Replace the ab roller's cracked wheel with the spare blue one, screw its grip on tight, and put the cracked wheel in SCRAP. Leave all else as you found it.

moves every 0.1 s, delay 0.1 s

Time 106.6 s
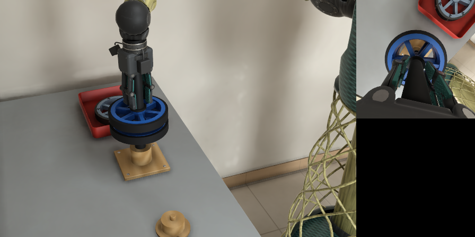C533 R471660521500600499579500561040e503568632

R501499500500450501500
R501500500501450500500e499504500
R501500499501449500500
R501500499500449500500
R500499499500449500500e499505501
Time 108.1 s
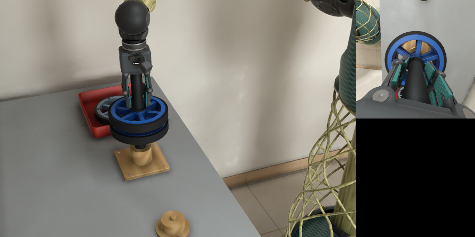C533 R470659521500600500404500473040e502573633

R501500499500449501500
R501500500500450500500
R500499500500450500500
R500499499500449500500e500503502
R501499499500449501500
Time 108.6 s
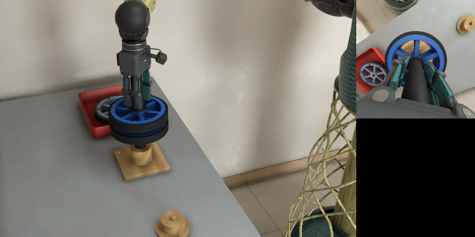C533 R471660521500600500465501406040e502573633

R500502500500453501500
R495513498500470500500
R491522496500493500478
R493523497501520500500e494503490
R496523500501541499500
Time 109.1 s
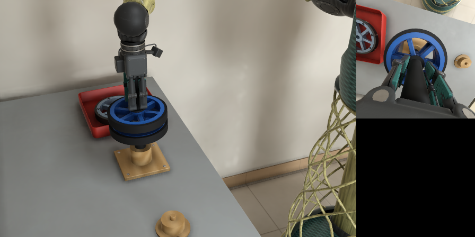C533 R469660520499600500528500404036e501573632

R497523499498550499500
R497523500497552499500
R498523498496553499500e500508503
R498523497496553500500e500509504
R497523498495553501500e501510506
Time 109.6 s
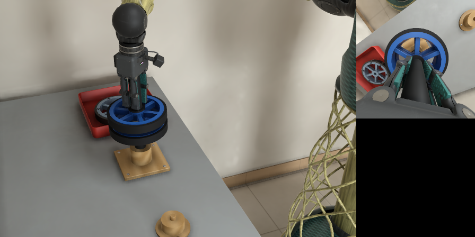C533 R469660521500600504447504415029e500571629

R496523498495552502500e501510506
R496523498495552502500e501510506
R496523498496552503500e501509506
R495523498497552503500e501507506
R495523498497552504500e501507505
